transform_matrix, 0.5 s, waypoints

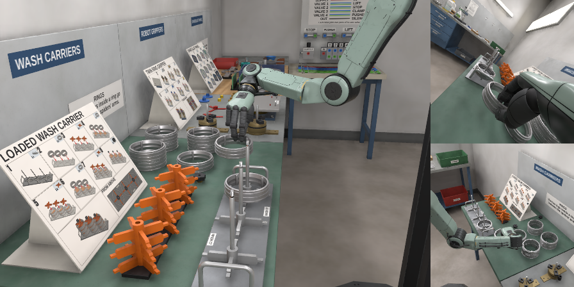R 536 -83 97, 9 32 -94, 23 91 33, 4, tips 19 44 148, 31 68 150, 7 68 150, -13 50 69. Base. Camera 409 1183 543, 16 -92 -35, -99 -16 -2
matrix: -0.968 0.234 0.089 0.536 0.251 0.913 0.322 -0.083 -0.006 0.334 -0.943 0.097; gripper: 0.004; thumb: 0.019 0.044 0.148; index: 0.031 0.068 0.150; middle: 0.007 0.068 0.150; ring: -0.013 0.050 0.069
base: 0.000 0.000 0.000

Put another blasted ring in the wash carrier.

matrix: -0.881 0.445 0.161 0.520 0.473 0.829 0.299 -0.016 0.000 0.340 -0.940 0.180; gripper: 0.000; thumb: 0.021 0.066 0.140; index: 0.029 0.056 0.145; middle: 0.007 0.056 0.144; ring: -0.013 0.051 0.067
